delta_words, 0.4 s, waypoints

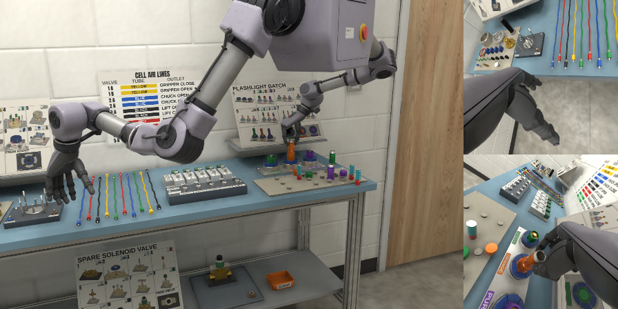R 249 419 1606, 2 100 0, -99 2 -12, 9, tips 14 30 124, 22 65 125, 5 44 68, -11 40 60, -27 38 54. L -431 380 963, 32 93 -19, 78 -37 -51, 96, tips 15 12 123, 26 -105 124, 5 -106 125, -16 -106 122, -40 -102 103. Base. Camera 1402, -1 28 96, 100 3 0

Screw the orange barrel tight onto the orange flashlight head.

R right 3 near 1 cw 36 close 9t502509498i499489497m500500496r500501497l500501497 L right 0 tipaway 0 B500500500
